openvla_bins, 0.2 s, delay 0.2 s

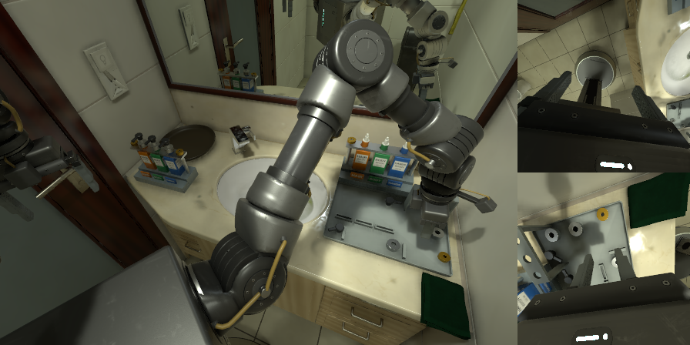R 432 139 631, 25 73 64, -43 67 -60, 39. L -393 52 486, 9 70 71, 84 -44 33, 110. Base. Camera 690, -9 -70 -71

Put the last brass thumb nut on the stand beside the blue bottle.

138 142 134 127 128 128 91 128 128 128 128 128 128 255 128 128 128
